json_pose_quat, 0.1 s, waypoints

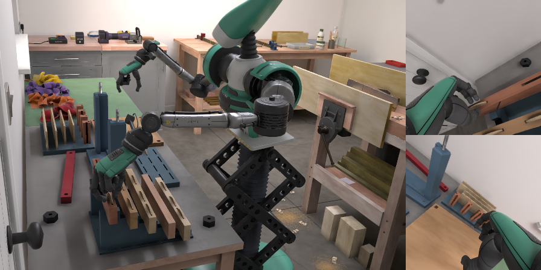R 412 -438 219, -1 1 -100, 100 2 -1, 44, tips 15 7 121, 15 88 122, 6 43 74, -10 41 66, -21 39 59. L 643 430 184, 0 0 -100, -99 -14 0, 15, tips 14 -33 124, 23 -62 125, 5 -64 125, -10 -40 62, -22 -40 56. Base. Camera 794 1398 737, -36 -86 -36, -93 36 6
{"right": {"position": [0.412, -0.438, 0.219], "rotation": [0.007, -0.699, -0.715, -0.001], "gripper": 0.044, "thumb": [0.015, 0.007, 0.121], "index": [0.015, 0.088, 0.122], "middle": [0.006, 0.043, 0.074], "ring": [-0.010, 0.041, 0.066], "little": [-0.021, 0.039, 0.059]}, "left": {"position": [0.643, 0.430, 0.184], "rotation": [0.002, 0.754, -0.657, 0.002], "gripper": 0.015, "thumb": [0.014, -0.033, 0.124], "index": [0.023, -0.062, 0.125], "middle": [0.005, -0.064, 0.125], "ring": [-0.010, -0.040, 0.062], "little": [-0.022, -0.040, 0.056]}, "base": [0.000, 0.000, 0.000]}

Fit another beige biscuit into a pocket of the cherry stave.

{"right": {"rotation": [0.013, -0.695, -0.719, 0.001], "middle": [0.006, 0.044, 0.073], "ring": [-0.010, 0.041, 0.065], "little": [-0.021, 0.039, 0.058]}, "left": {"position": [0.643, 0.429, 0.185], "rotation": [0.002, 0.753, -0.658, 0.004], "gripper": 0.014, "index": [0.023, -0.062, 0.126], "middle": [0.006, -0.062, 0.125], "ring": [-0.010, -0.041, 0.064], "little": [-0.021, -0.040, 0.057]}}
